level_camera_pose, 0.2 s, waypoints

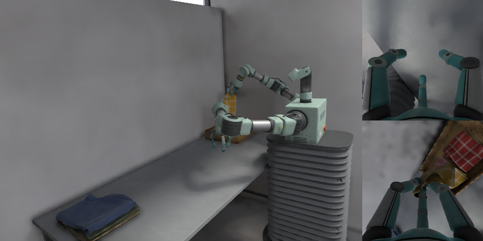R 373 326 2143, -48 79 38, 61 62 -50, 0, tips 0 -11 148, 4 4 148, -6 3 148. L 202 555 1517, 0 100 0, -90 0 45, 76, tips 0 46 147, 40 -23 147, -41 -23 147. Base. Camera 1492, -2 24 97, 100 8 0
R593581786452579538561562450000t500500500i500500500m500500500 L551639629500600500410500545076t500500500i500500500m500500500 B500500500

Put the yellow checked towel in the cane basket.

R589586789451578539560563451055t500536473i460475453m540477455
